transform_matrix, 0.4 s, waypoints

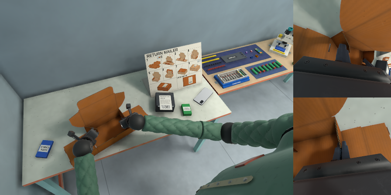R 730 20 27, 66 3 -75, 4 -100 0, 3. L 742 227 55, 68 -35 -64, 3 -86 50, 0. Base. Camera 174 268 1007, 50 -37 -78, -55 -83 4
right matrix: 0.748 0.043 0.663 0.730 0.029 -0.999 0.031 0.020 0.664 -0.004 -0.748 0.027; gripper: 0.003
left matrix: 0.732 0.031 0.681 0.742 0.362 -0.864 -0.349 0.227 0.577 0.502 -0.644 0.055; gripper: 0.000
base: 0.000 0.000 0.000

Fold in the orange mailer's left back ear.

right matrix: 0.741 0.042 0.670 0.731 0.029 -0.999 0.031 0.019 0.671 -0.003 -0.742 0.024; gripper: 0.000
left matrix: 0.732 0.032 0.681 0.746 0.363 -0.864 -0.350 0.234 0.577 0.503 -0.643 0.073
base: 0.000 0.000 0.001
